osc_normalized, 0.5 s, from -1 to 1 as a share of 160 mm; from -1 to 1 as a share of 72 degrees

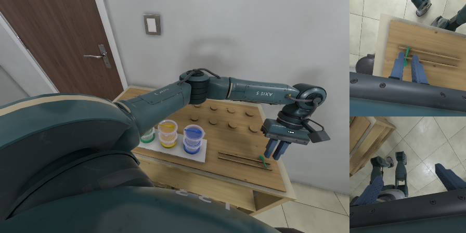R 281 -265 337, 0 0 -100, 0 -100 0, 110. L 482 -20 78, -28 -15 -95, -49 87 0, 16. Base. Head 45 43. Camera 88 59 466, 52 52 -68, 71 -71 0

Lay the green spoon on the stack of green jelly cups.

[0.000, 0.000, 0.000, 0.000, 0.000, 0.000, -1.00, -0.026, -0.018, -0.093, 0.003, 0.004, 0.005, 0.70, 0.000, 0.000, 0.000, 0.000, 0.000]
